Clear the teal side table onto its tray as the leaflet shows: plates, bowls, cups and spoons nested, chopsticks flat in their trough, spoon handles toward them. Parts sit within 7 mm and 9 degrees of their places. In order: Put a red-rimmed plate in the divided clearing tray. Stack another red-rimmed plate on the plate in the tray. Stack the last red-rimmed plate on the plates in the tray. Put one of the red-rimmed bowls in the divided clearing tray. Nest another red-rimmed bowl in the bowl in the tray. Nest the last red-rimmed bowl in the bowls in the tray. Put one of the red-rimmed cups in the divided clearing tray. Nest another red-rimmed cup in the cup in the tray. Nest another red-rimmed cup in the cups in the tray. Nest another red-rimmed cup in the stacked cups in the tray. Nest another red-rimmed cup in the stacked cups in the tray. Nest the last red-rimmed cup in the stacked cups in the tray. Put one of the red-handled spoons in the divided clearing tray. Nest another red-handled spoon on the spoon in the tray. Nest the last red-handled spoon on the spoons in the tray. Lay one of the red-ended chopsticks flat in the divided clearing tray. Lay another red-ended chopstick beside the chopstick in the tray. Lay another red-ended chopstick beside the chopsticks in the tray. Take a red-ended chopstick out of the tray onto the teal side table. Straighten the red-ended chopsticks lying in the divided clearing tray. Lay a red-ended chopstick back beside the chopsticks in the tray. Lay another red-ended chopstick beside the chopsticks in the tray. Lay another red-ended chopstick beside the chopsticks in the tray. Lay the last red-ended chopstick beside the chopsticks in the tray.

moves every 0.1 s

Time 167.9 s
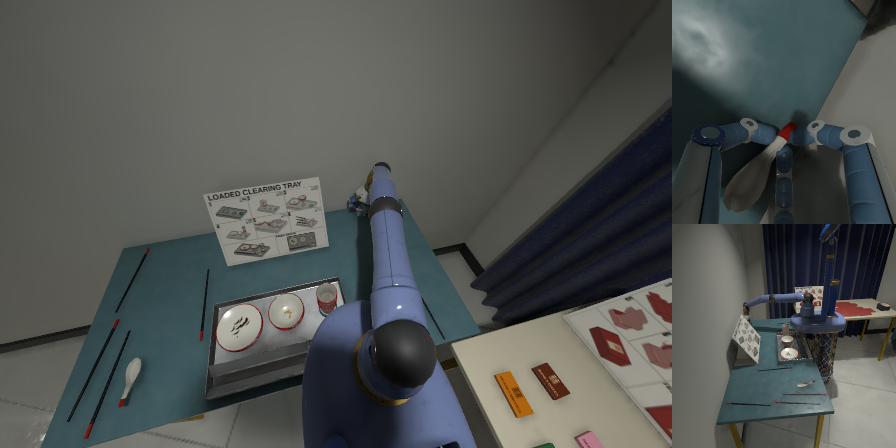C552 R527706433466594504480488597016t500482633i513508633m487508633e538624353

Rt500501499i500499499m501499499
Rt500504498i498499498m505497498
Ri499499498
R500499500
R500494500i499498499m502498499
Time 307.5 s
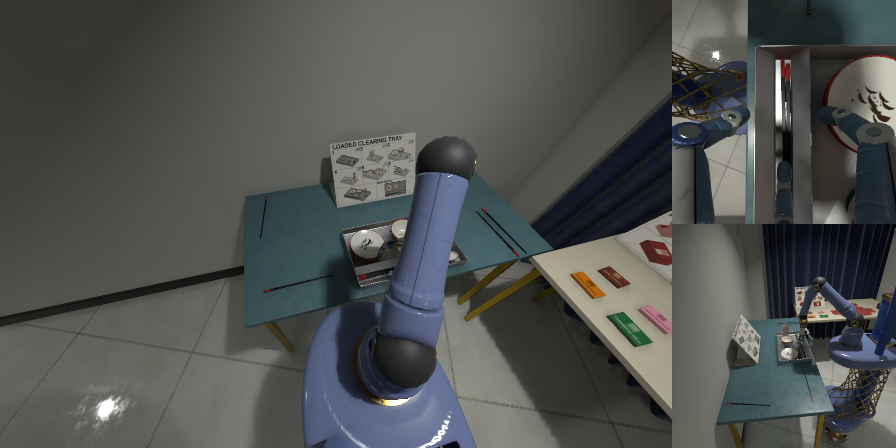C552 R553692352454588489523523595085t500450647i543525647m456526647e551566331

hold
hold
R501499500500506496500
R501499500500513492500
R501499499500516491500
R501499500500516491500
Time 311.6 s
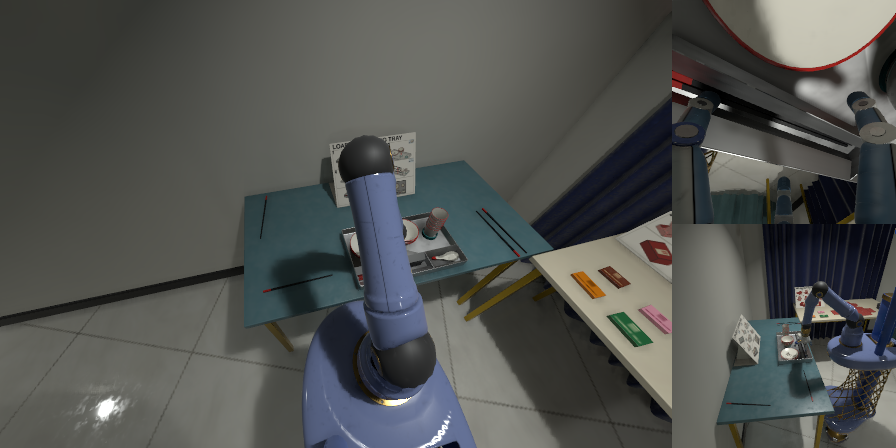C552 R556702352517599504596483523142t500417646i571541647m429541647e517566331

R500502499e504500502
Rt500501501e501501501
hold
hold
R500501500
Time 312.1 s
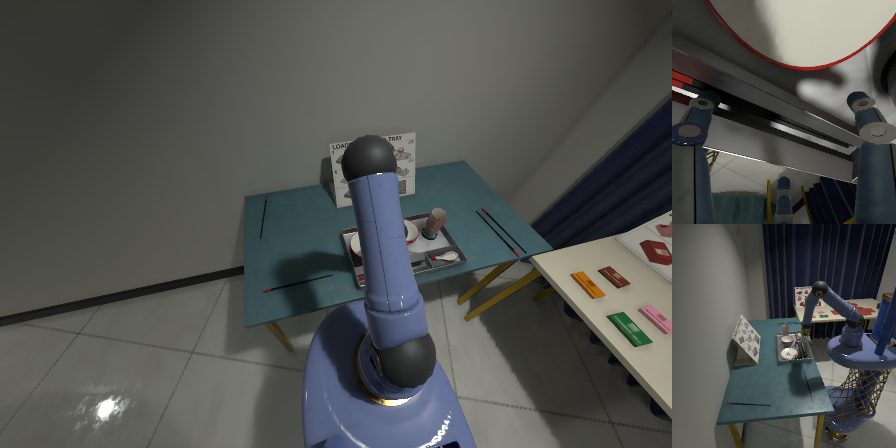C552 R556702352516599504596484523142t500418646i571541647m429541647e518566331

R501502501
R503502501
R503501500t500502501
R504501500
R504501500t500504502
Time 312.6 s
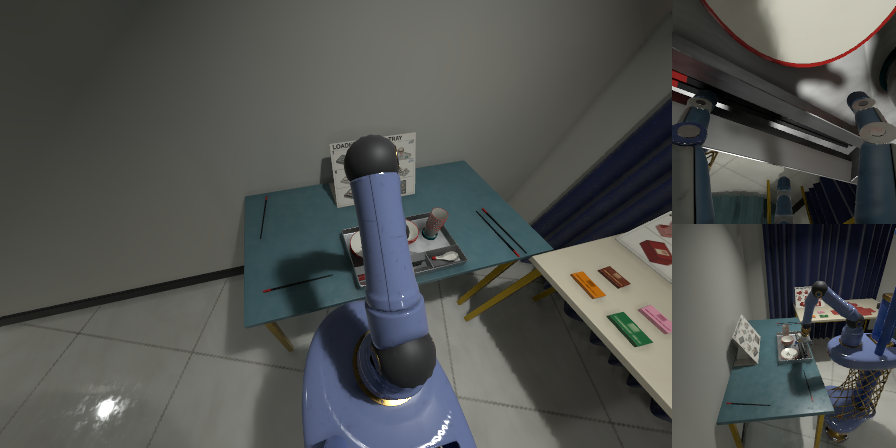C552 R558702352516599504596484523142t500415646i571541647m429541647e519566332

R504501500t500505502
R503501501t500506502
R503501501t500506502
Rt500506502
Rt500506502
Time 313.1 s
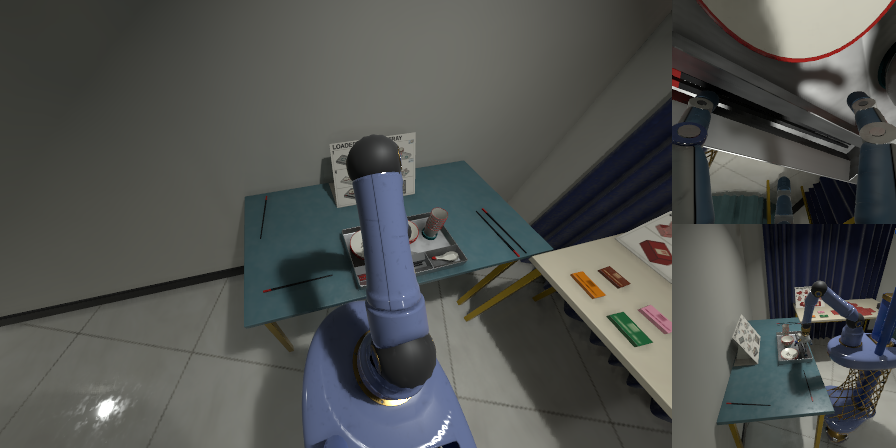C552 R559702352515599504596484523142t500417646i571541647m429541647e520566332

Rt500506502
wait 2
R500500500t500505502
R500499500
R500498500
R500495500
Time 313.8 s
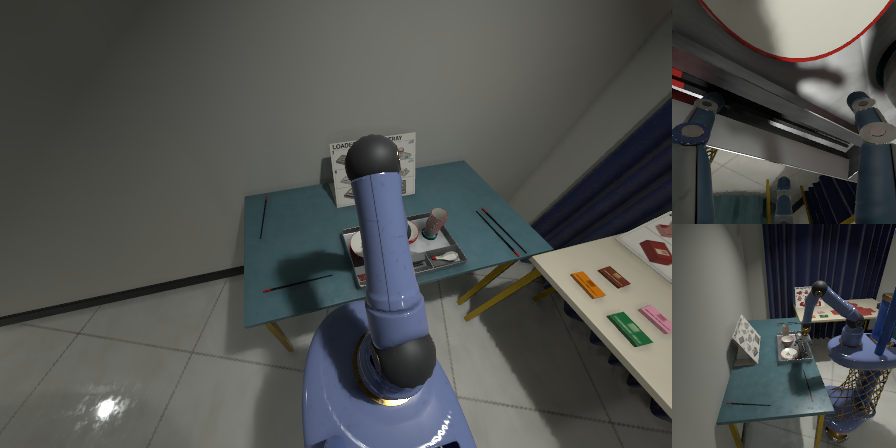C552 R559701352516599504596483523142t500422648i571541647m429541647e519566332

R500490500t500501500
R500485500t500497499
R500480500t500496499
R499476500t500496499
R499477500
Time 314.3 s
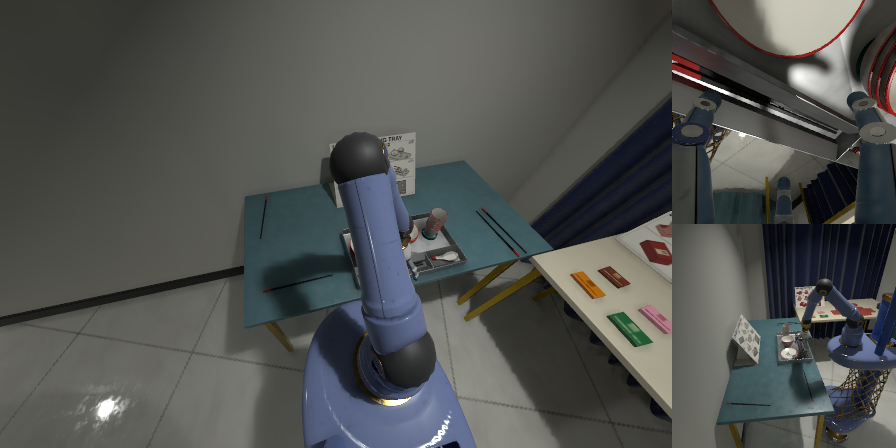C552 R559691352517599504596483523142t500418647i571541647m429541647e513562326

R500481500
R500487500
R500491500
hold
R501499500
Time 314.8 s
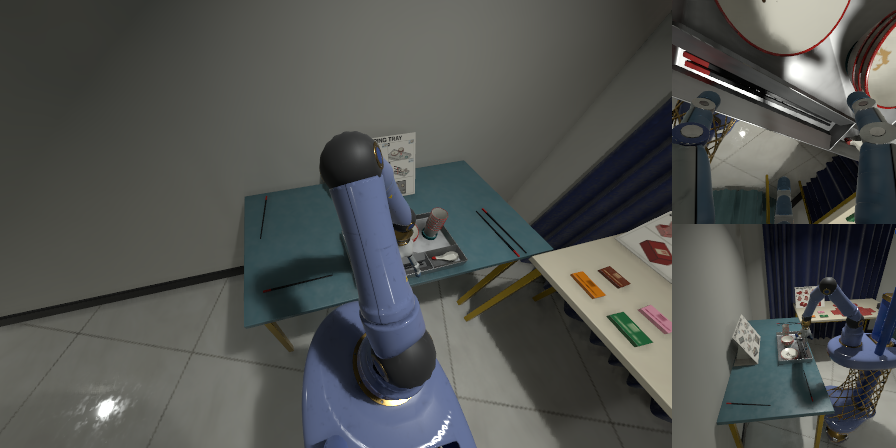C552 R559686352517598504596483523142t500418647i571541647m429541647e509559321

hold
hold
R492493504
R483486508500499500500t500503500i498499500m502499500
R468484514500492501500t500509500i493496500m507496500
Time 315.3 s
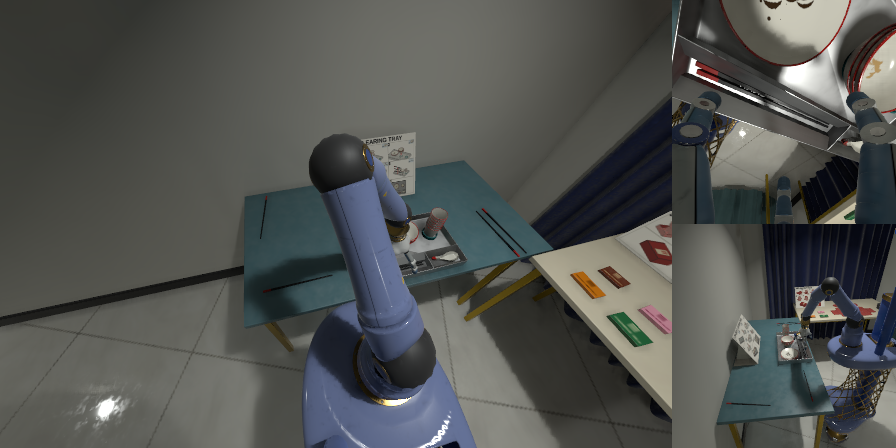C552 R554682354517599504595483525142t500420647i569540647m431540647e505558319

R456486519499484502500t500512500i490494500m510494500
R448489521499479502500t500510499i491495499m510495499
R443493520499476502500t500508499i491495499m509495499
R441497517498474503500t500506500i491495500m510494500
R440499513498474503500t500505500i490494500m511494500
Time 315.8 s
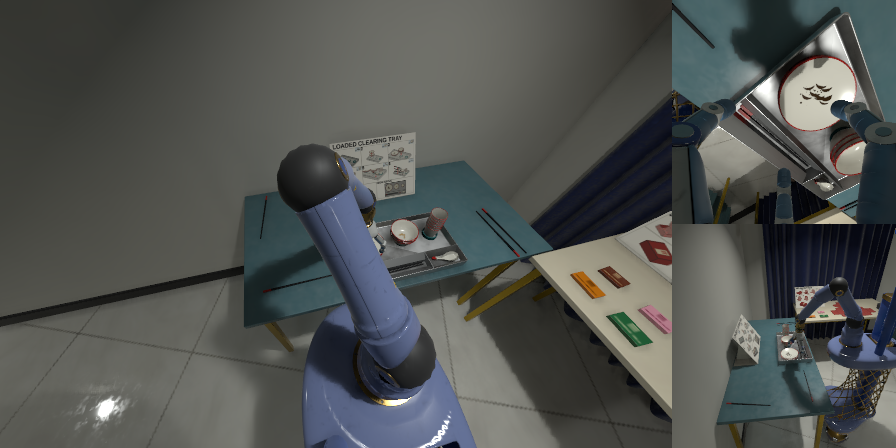C552 R525678364510599507577487562110t500435647i554531647m447531646e496557309

R440501508498475503500t500506500i490494500m511493500
R439502503498475502500t500507500i490494500m510494500
R439503498498475502500t500508500i490494500m511494499
R439504493498474503500t500508500i490494497m511494495
R440506487497474502500t500509500i490494493m510494491e487504489
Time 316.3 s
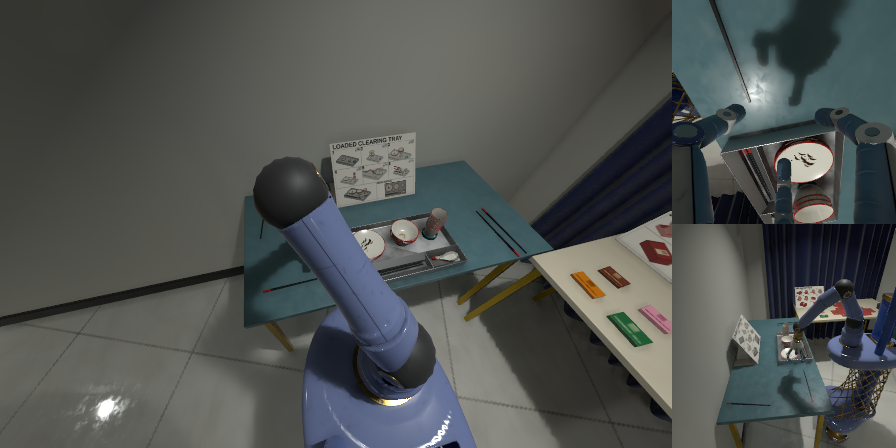C552 R492680363504600507541492591077t500446647i538522645m464521643e489558304

R442507483497475502500t500509500i490494489m511494488e485505488
R444509478497475502500t500509499i489494489m510494491
R446510474497474501500t500511494i490494493m510494495
R448513471497474501500t500512489i490495496m509495498
R450516469497475501500t500512488i494497499m505497500
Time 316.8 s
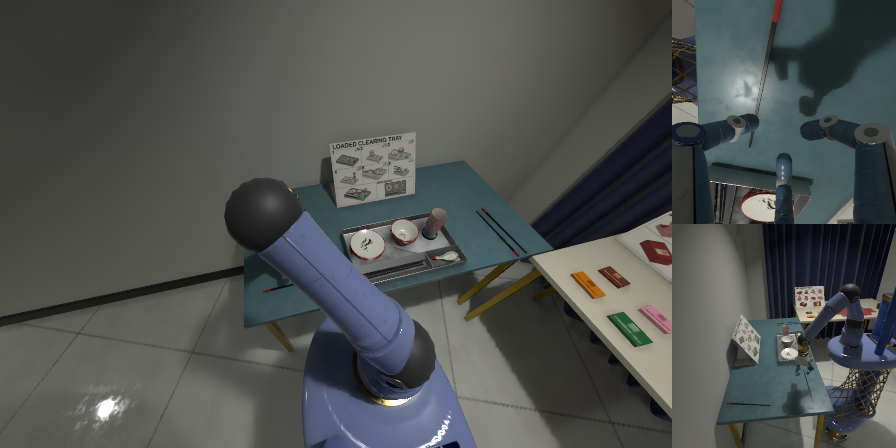C552 R463685349501600503495497600042t500464638i522513633m479512633e481561298

R455519469497479501500t500511492i495497500m504498500
R460522471498484500500t500508496i497498500
R473522479499491500500t500506499
R485519488t500505500
R494511495t500505500
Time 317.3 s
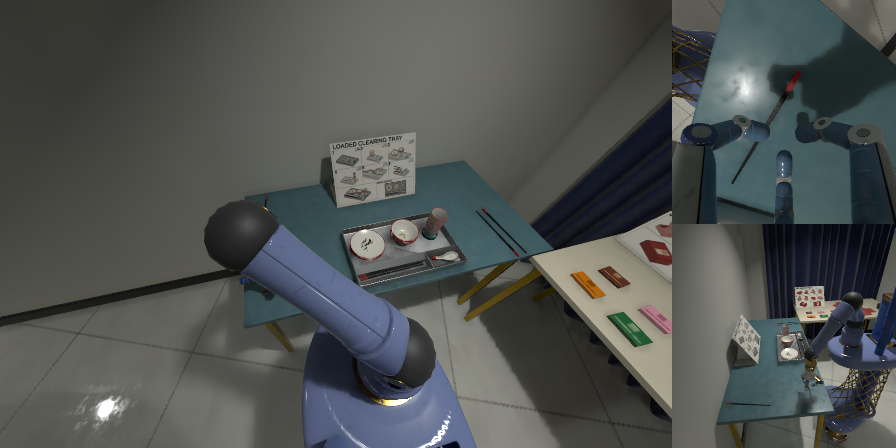C552 R448696338501600500475500597029t500476633i519511633m482511633e472568295

R498504498500500501500t500503499i498499499m501499499
hold
Rt500501500i500499500m500499500
Ri501500500m499500500
hold
R507501501
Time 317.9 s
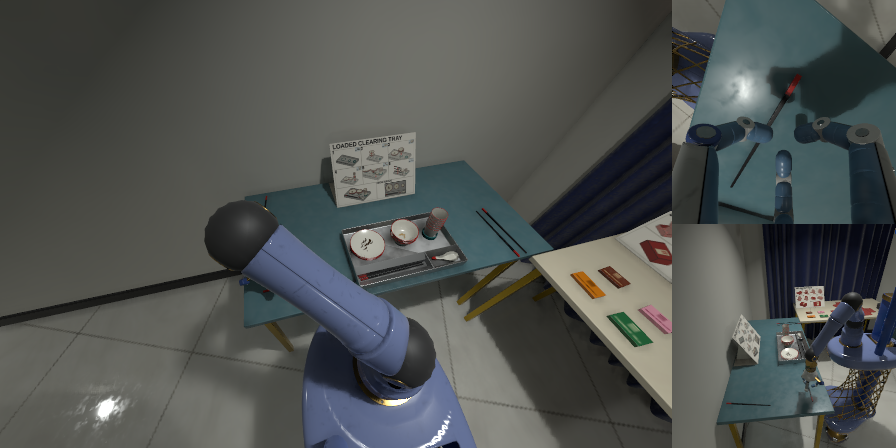C552 R448696338500600500475500597026t500479633i518510632m482510632e472569295

R519503503
R530509504e508498513
R535518504e507503520
R529525503e505509523
R517527502
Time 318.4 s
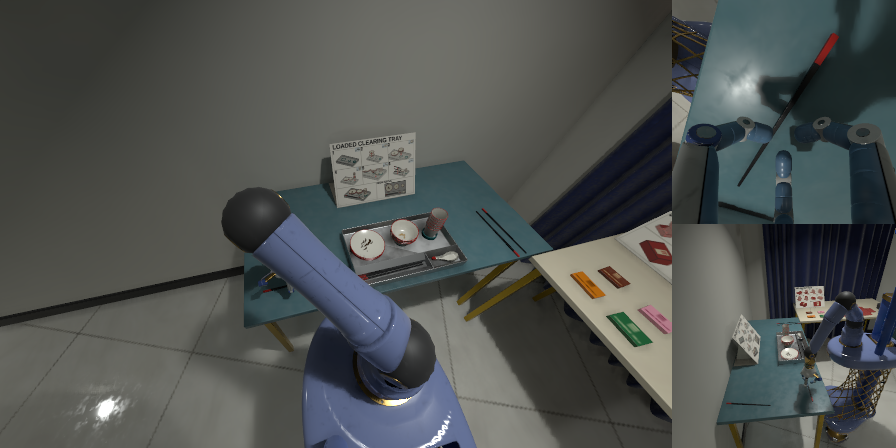C552 R461704339500600500475500597027t500479633i518510632m481510632e475570303

R507524500499500500500
R502519500
R501512500
hold
Rm500500501
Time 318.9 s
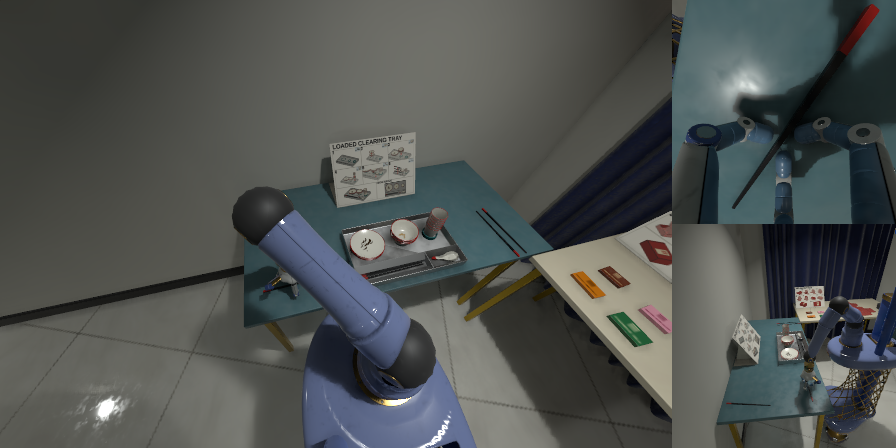C552 R463712340500600500476500597026t500479632i518510632m482510632e475575309

Ri500500501
hold
Rt500500501
hold
R500500499i500501501m500501501
R500497500t500499501i500501501
R500496500t500504501i496498501m504498501
R500496500t500505500i496497500m504497500
Rt500505500i495497500m505497500
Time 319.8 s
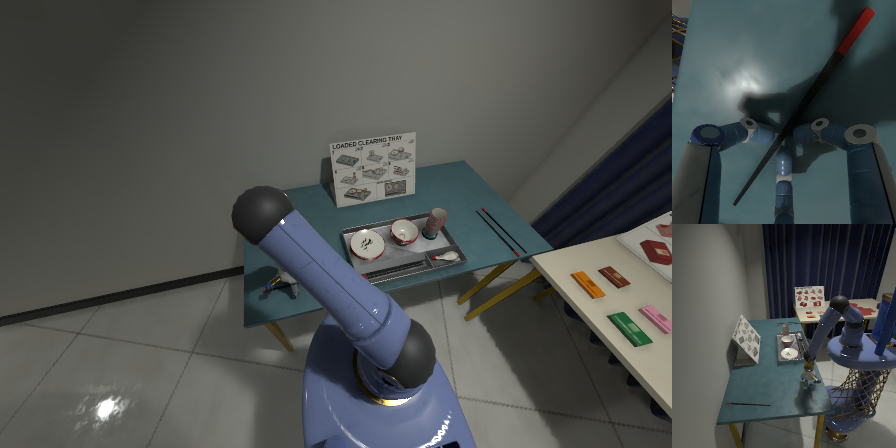C552 R463710340500600500476500597020t500482633i516509633m484509633e475574308

Rt500504499i495497499m505497499
Rt500504500i495497500m505497500
Rt500504500i496497500m505497500
Rt500504500i496497500m505497500
Rt500505500i495497500m505497500
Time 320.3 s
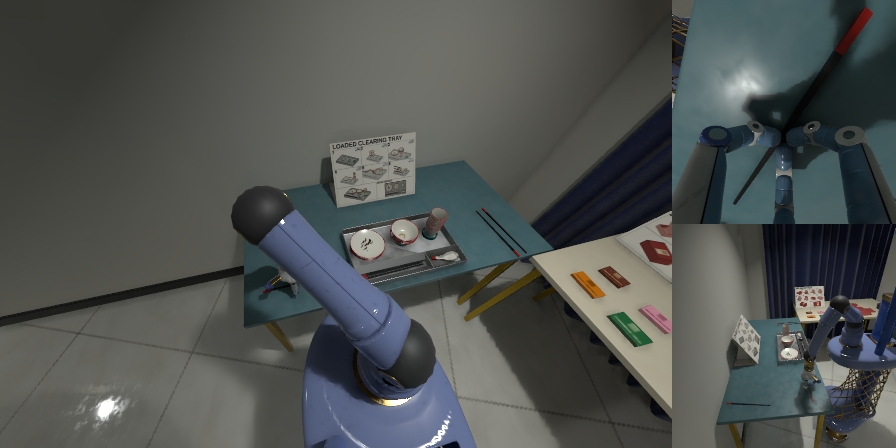C552 R463710340500600500476500597007t500488633i510506633m491506633e475574308

Rt500500499i495497499m500500499
Ri495496499
R500501500t500502498i499498497m503497497
hold
R500499500m503498499
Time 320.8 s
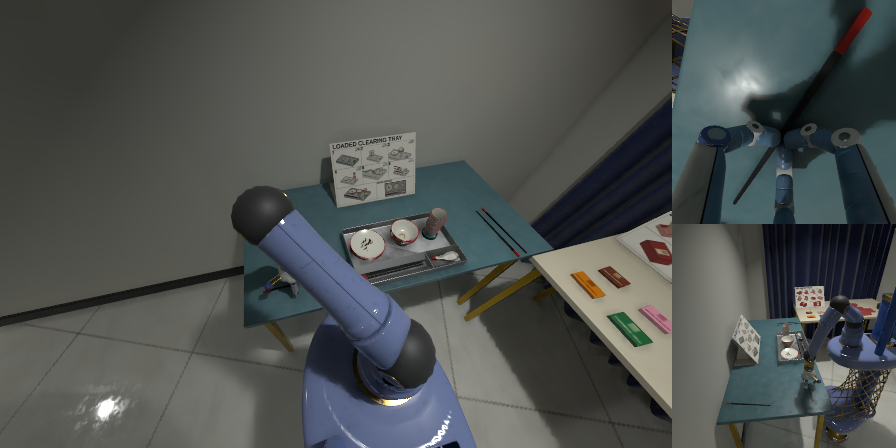C552 R463710340500600500476500597004t500487633i507505633m492505633e475574308

R500497500i499498499
R500495500
R500494500
R501496500
R501498500
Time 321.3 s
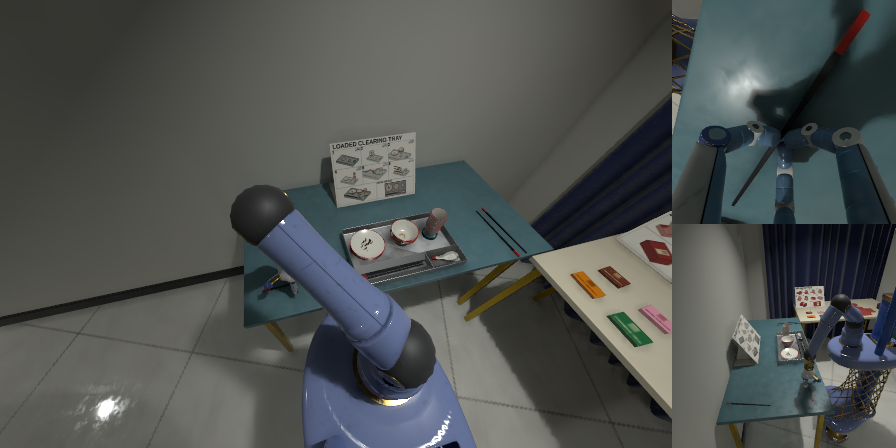C552 R463708340500600500475500597004t500487633i507505633m493505633e476572307

hold
hold
hold
R504490501
R511480503
R525473506
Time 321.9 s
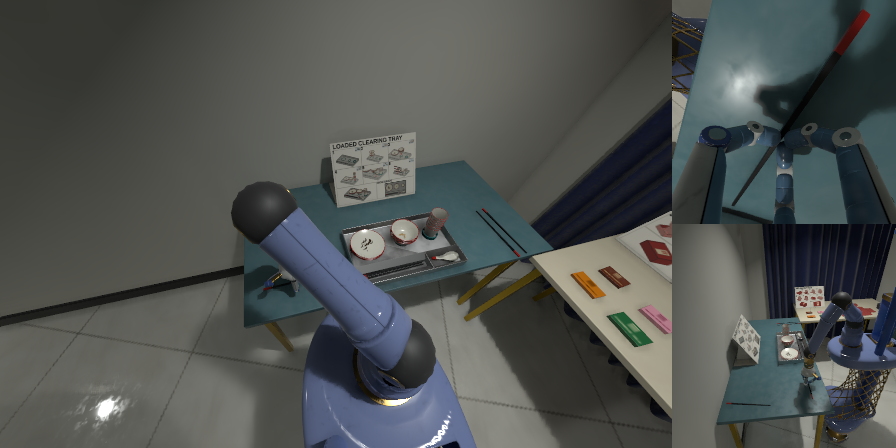C552 R465704340500600500475500597004t500487633i507505633m493505633e478569306

R540471509
R551474510
R557479510
R559484511
R560487510e534487511
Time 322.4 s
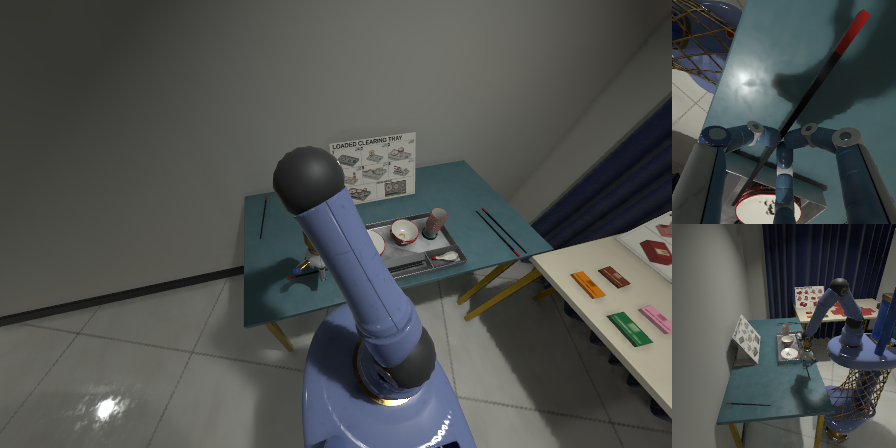C552 R488692345499600500475499597004t500487633i507505633m493505633e496556309

R562490509499499500500e534490511
R562493508
R562495507
R561496506
R562498506
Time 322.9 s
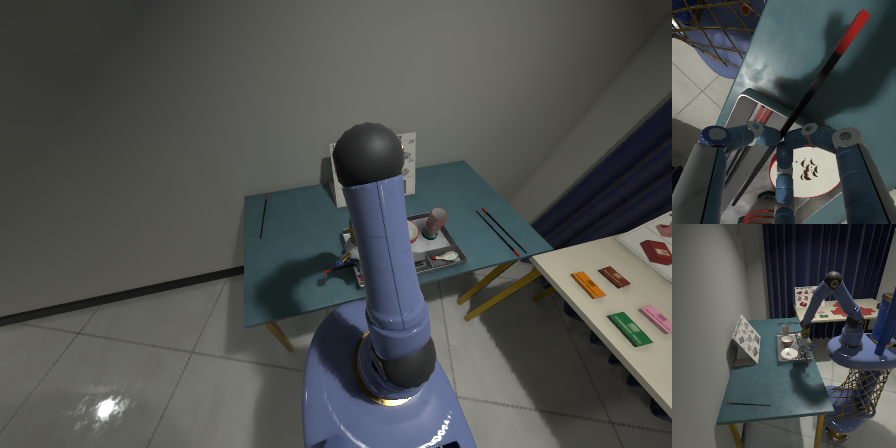C552 R524688351498600500474500597004t500487633i507505633m493505633e516552315

R562501505500500500500
R559505504
R553509503
R539513501
R523514501
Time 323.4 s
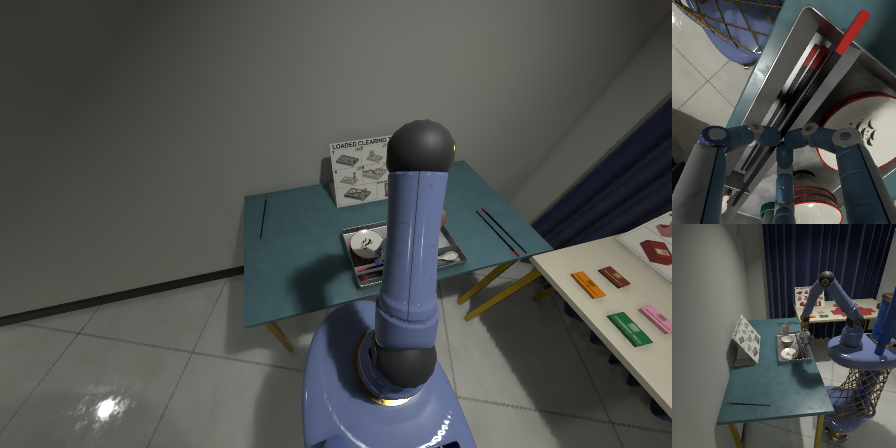C552 R551691353498600500474499597004t500487633i507505633m493505633e535556322

R510509500
R503503500
hold
hold
R499507500
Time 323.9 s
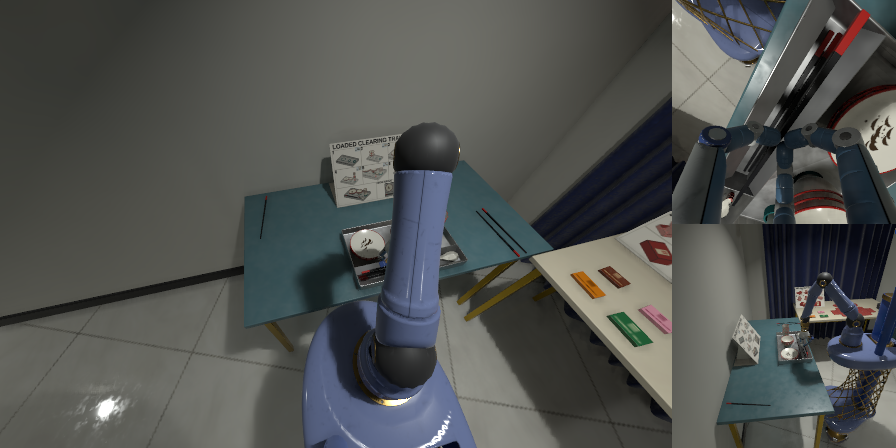C552 R555694353499600500474499597004t500487633i507505633m493505633e538557324

R499514500
R500518500
R500518500
R500515500
R499510500
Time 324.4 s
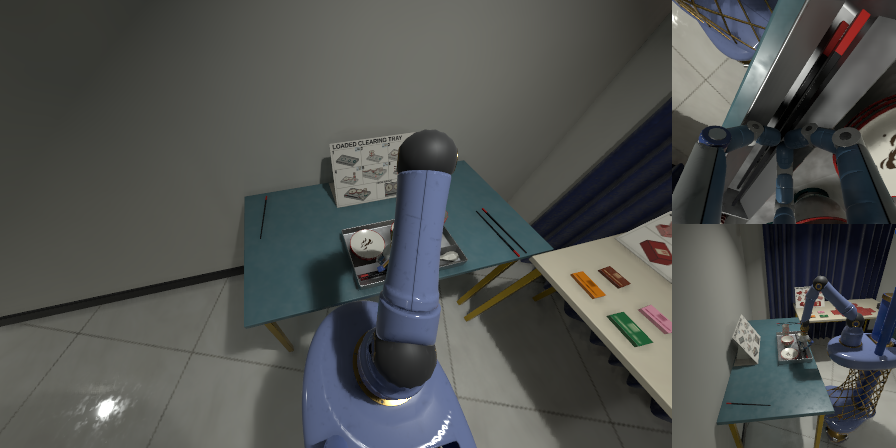C552 R555703353499600500474499597004t500487633i507505633m493505633e541563330

R500505499
hold
R500500500
hold
Ri499499499m501498499
Rt500501500i500499500m500499500
Rt500499500i501500500m499500500
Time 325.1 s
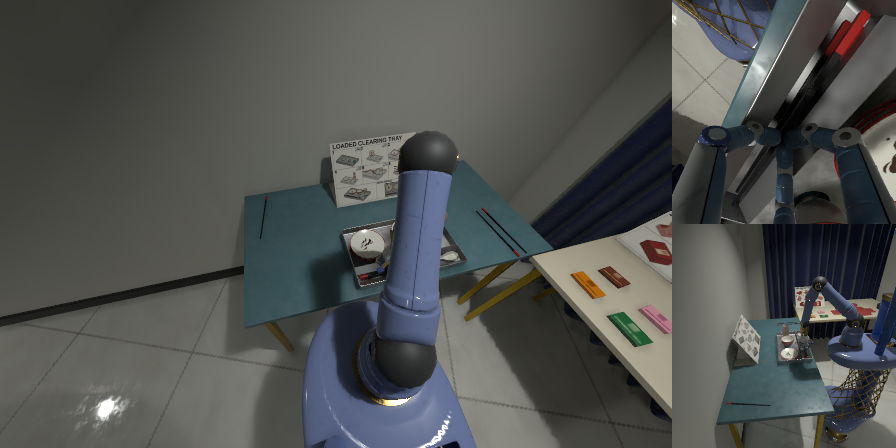C552 R555704353498600500474499597004t500487633i507505633m493505633e542564331

Rt500498500i501501500m499501500
Rt500497500i502501500m498501500
Rt500497500i503502500m497502500
Rt500496500
hold
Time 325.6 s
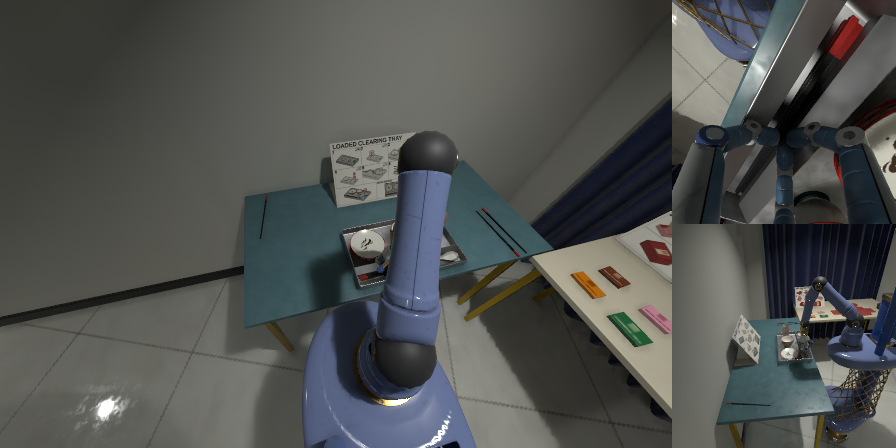C552 R555704353499600500474499597010t500485632i510507633m490507633e542564331

Rt500496501
Rt500496502
Rt500496502
Rt500495502
hold
R500499499t500495502
R499491499
R495483500t500493502i503502500m497502500
R481477504501504500500t500493501i507504500m493504500
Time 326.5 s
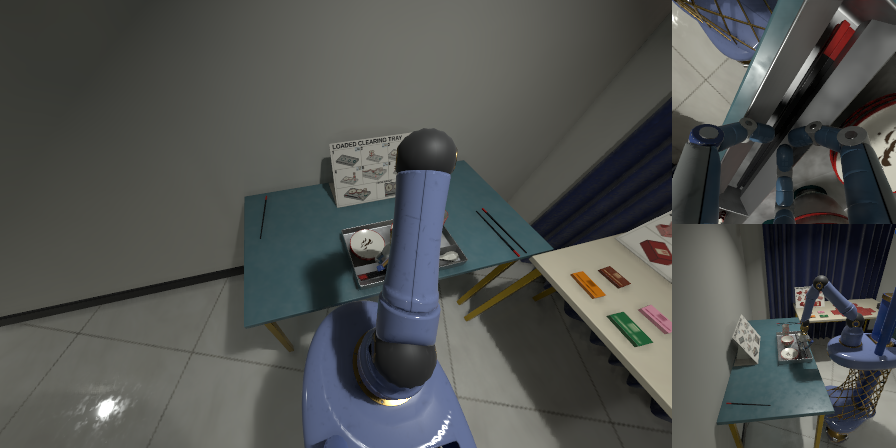C552 R554700353498600500474499597016t500479634i511508633m489507633e539561329

R467476508500509500500t500498499i507503500
R454478512500516499500t500501499m495502500e448490486
R446482514500522499500t500503499e443495486
R441486515500526500500t500502499e445499485
R441489515500527500500
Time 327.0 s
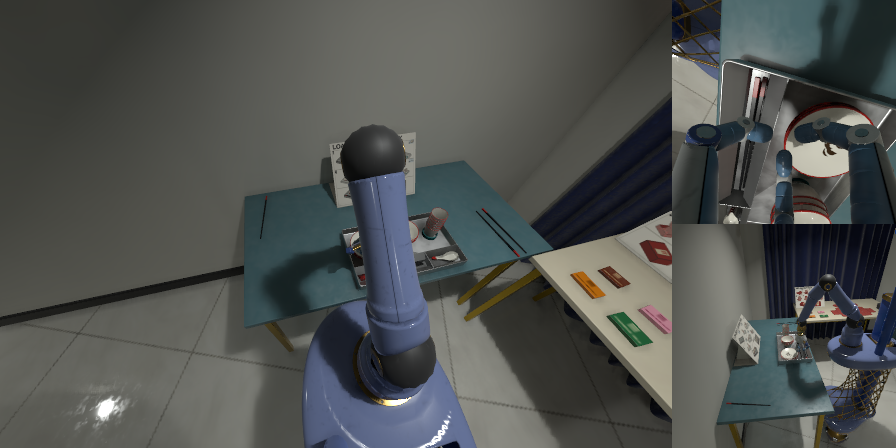C552 R529689359499600501506500600026t500479633i518511633m482511633e514557321

R441491515501527500500
R440492515501527500500
R440493515501527500500
R440494515501527500500
R440496515501527501500
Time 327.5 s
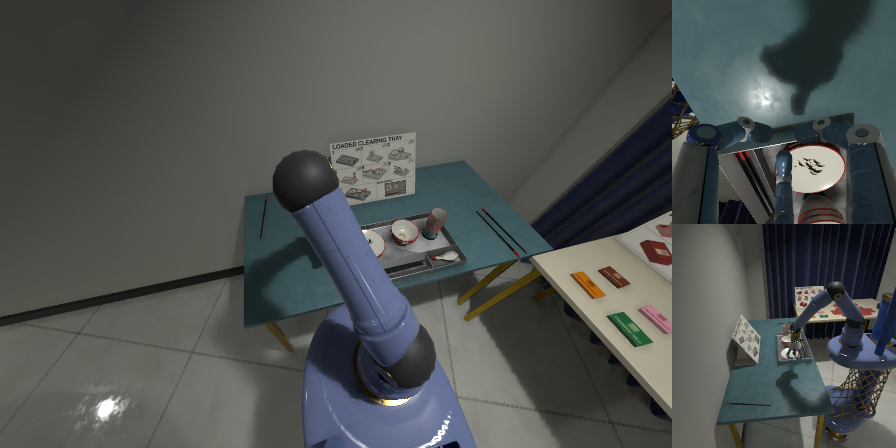C552 R498685366500600501553499585026t500479633i518511633m482511633e490562312

R440497515500527501500
R440498515500526501500
R440498515501526501500
R440499514501527501500
R440500514501527501500
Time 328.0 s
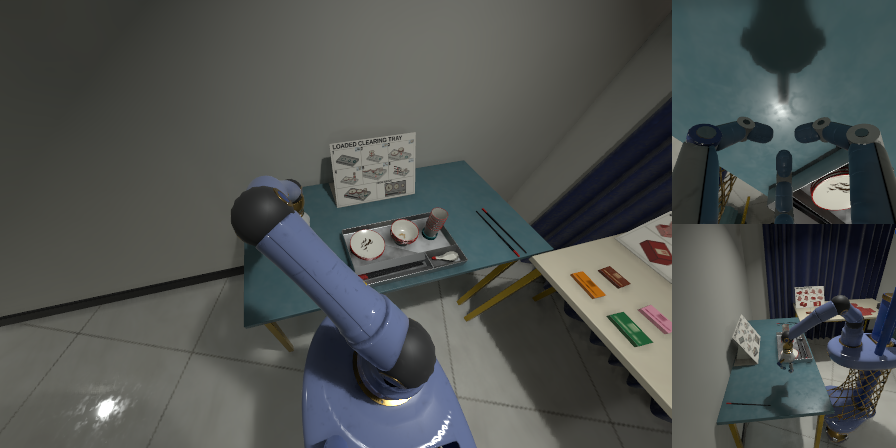C552 R466684374500600500587500550026t500479633i518511633m482511633e473575308

R440502515501527501500e475537498
R441505515501526501500
R443508514501522501500
R448510514501517501500
R462512510501509501500
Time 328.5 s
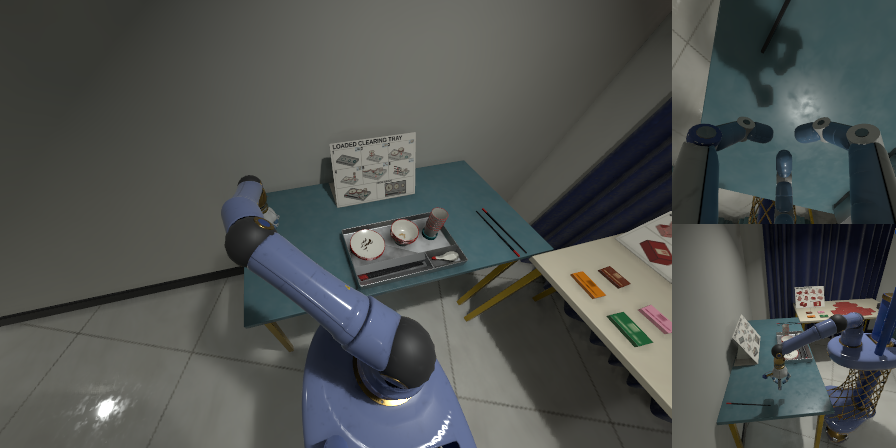C552 R435687380501600499599499510026t500479633i518511633m482511633e464596310

R477513507
R490508504501501502500
hold
hold
hold
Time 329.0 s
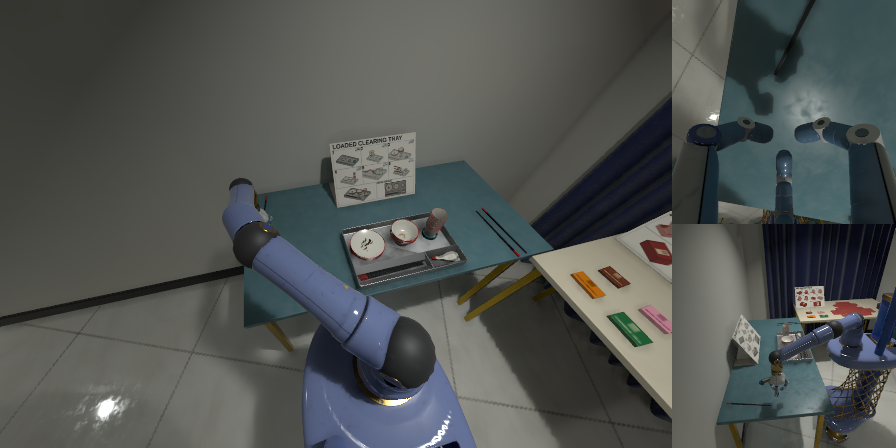C552 R429690382500600500600500507026t500479633i518511633m482511633e464603313

hold
hold
hold
R500500501
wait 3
B501500500
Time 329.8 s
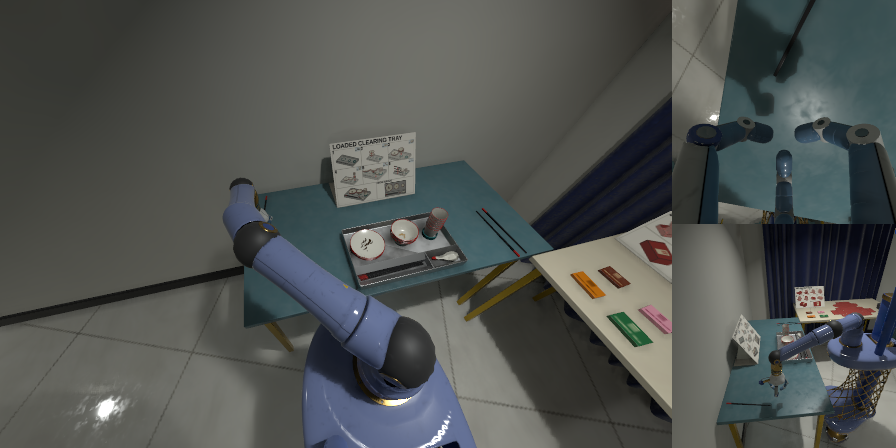C552 R429690382500600500600500507026t500479633i518511633m482511633e464603313

B506500500
B513500500
B521499500
B527499501
B532499501
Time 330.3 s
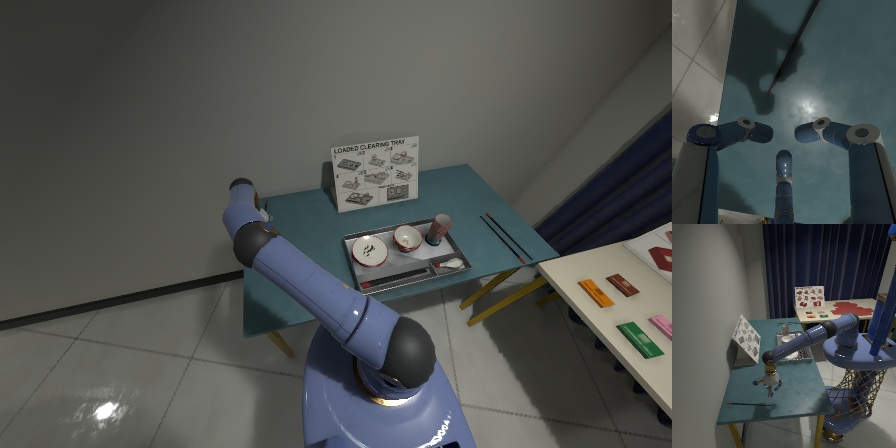C552 R429690383500600500600500507026t500479633i518511633m482511633e464603312

B536499501
B539498501
B541498501
B542498500
B542498500
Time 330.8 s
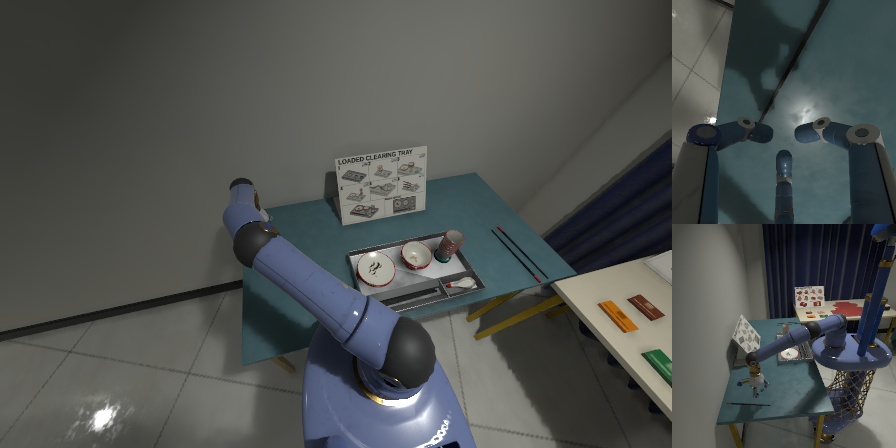C552 R429690383500600500600500507026t500479633i518511633m482511633e464603313

B540498501
B537499501
B532499501
B527499501
B521499500
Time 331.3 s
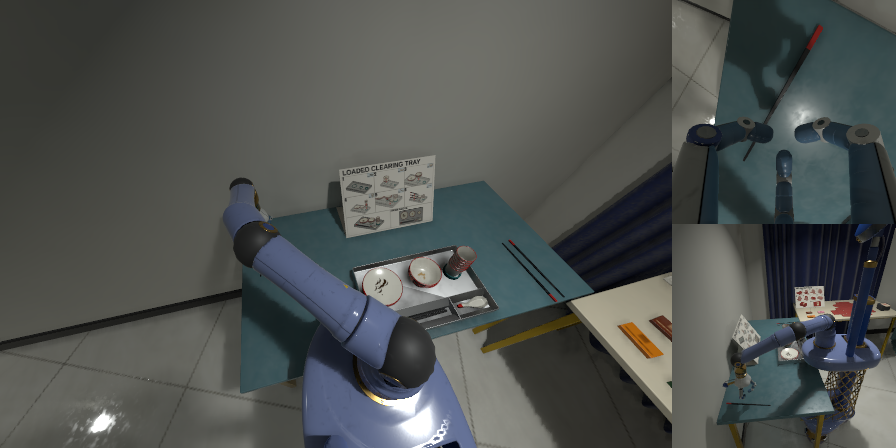C552 R429690382500600500600500507026t500479633i518511633m482511633e464603312

B514499500
hold
hold
hold
hold
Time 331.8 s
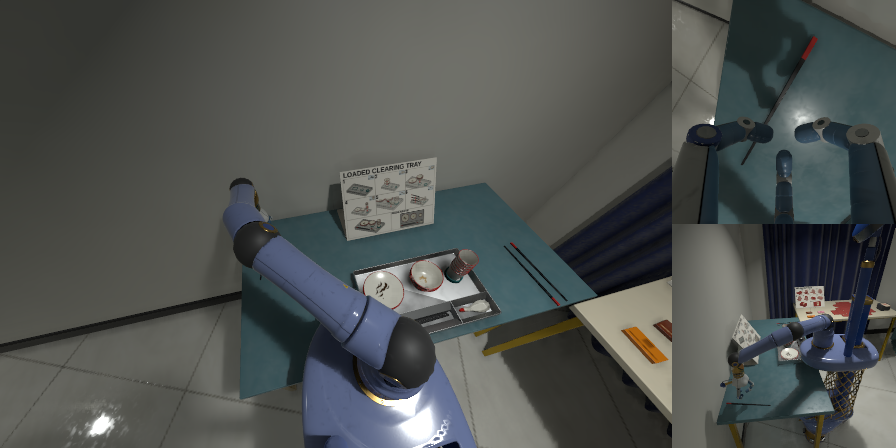C552 R429690382500600500600500507026t500479633i518511633m482511633e464603313

hold
hold
R497510496
R493521494
R493529494
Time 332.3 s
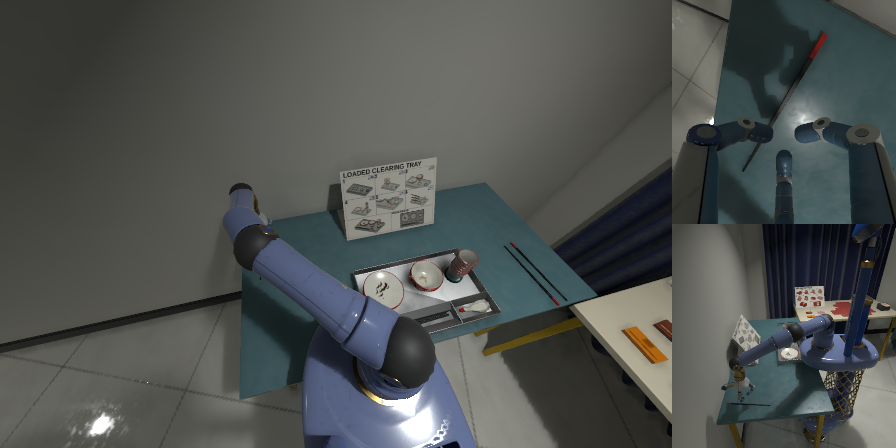C552 R427696381500600500600500507026t500479633i518511633m482511633e463605313

R496532496500499500500
R499531498
R500528499
R500522500
R500516500
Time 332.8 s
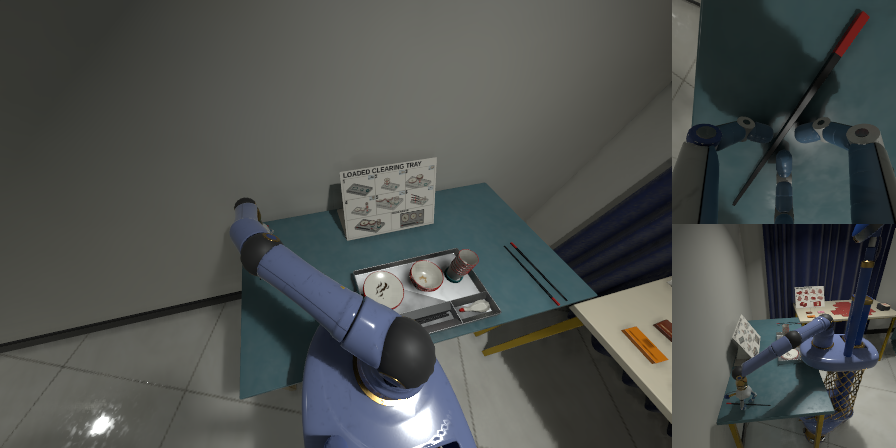C552 R426711380500600500600500508026t500479633i518511633m482511633e463615315

R500508500
hold
hold
R500498500
R500494500
Rt500505500i496497500m504497500
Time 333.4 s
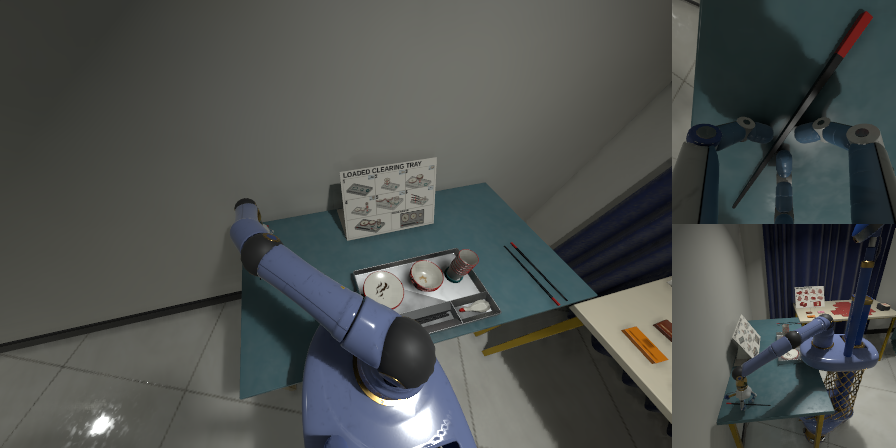C552 R426711380500600500600500508026t500479632i518510633m482511633e463615315

R501497500
Ri495497500m505497500
Rt500504500i495498500m505498500
Ri495498500m505498500
Rt500504500i495497500m505497500
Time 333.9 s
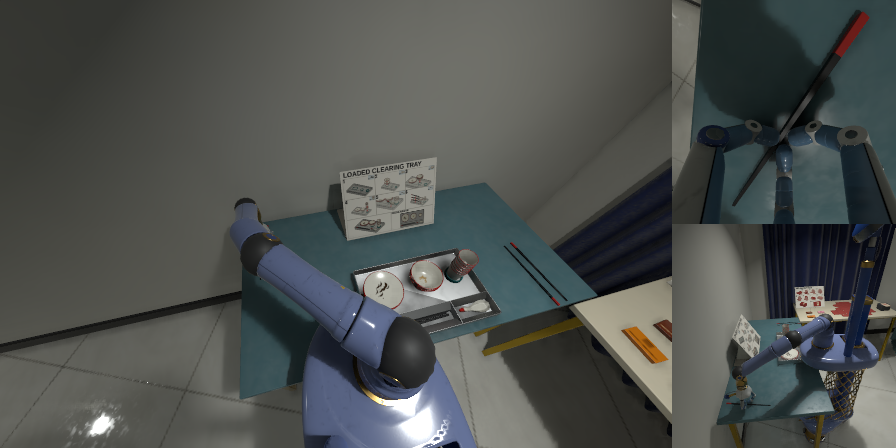C552 R426710380500600500600500508010t500486632i511506633m489507633e463615315

Rt500504500i495497500m505497500
Rt500504500i495497500m505497500
Rt500499500i495497499m500499499
Rt500501499i498498498m501498498
R500499500i500498498
